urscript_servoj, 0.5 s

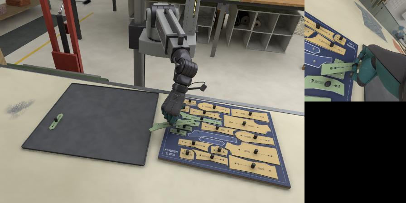R joints -16 86 70 -24 -58 43, 682 130 56, -2 -1 -100, 94 -33 -1, 0, tips 18 36 104, 19 59 104, 7 33 73, -8 29 67, -17 31 59. Torso joints 599. Base. Camera 1341 106 685, -78 -8 -62, -14 99 4
servoj([-0.2834, 1.4970, 0.070, -0.4270, -1.0090, 0.7585])
rq_move(255)
set_thumb([0.018, 0.036, 0.104])
set_index([0.019, 0.059, 0.104])
set_middle([0.007, 0.033, 0.073])
set_ring([-0.008, 0.029, 0.067])
set_little([-0.017, 0.031, 0.059])
set_torso([0.599])
set_base([0.000, 0.000, 0.0000])

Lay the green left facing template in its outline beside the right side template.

servoj([-0.5124, 1.5043, 0.143, -0.5984, -1.2691, 1.2519])
set_thumb([0.018, 0.039, 0.102])
set_index([0.020, 0.054, 0.101])
set_ring([-0.008, 0.029, 0.066])
set_little([-0.016, 0.031, 0.060])
set_base([0.000, 0.000, 0.0002])
